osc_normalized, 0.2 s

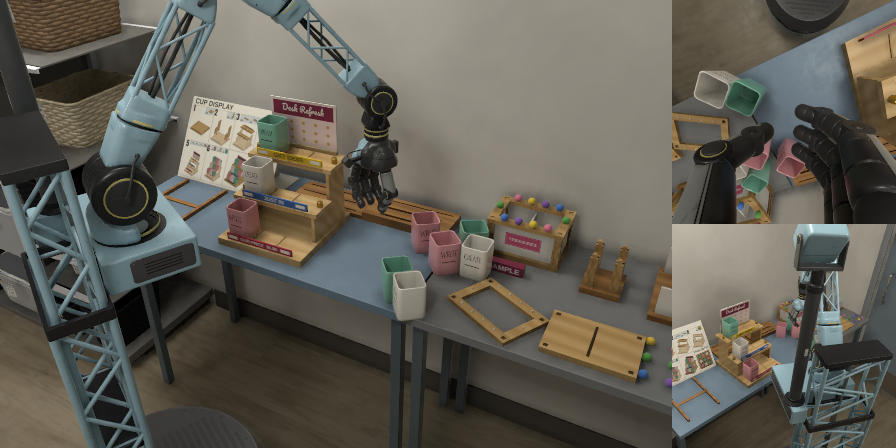R 655 -111 242, -1 0 -100, -3 100 0, 25, tips 0 -26 176, 30 22 178, 0 23 178, -30 23 179. Base. Camera -137 -1249 1020, 43 74 -52, 85 -52 -3

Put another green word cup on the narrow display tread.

[0.034, -0.170, -0.131, 0.003, 0.002, -0.210, 0.67, 0.000, 0.000, 0.000, 0.000, 0.000, 0.000, 0.000, 0.000, 0.000, 0.000, 0.000, 0.000, 0.000, 0.000, 0.000]
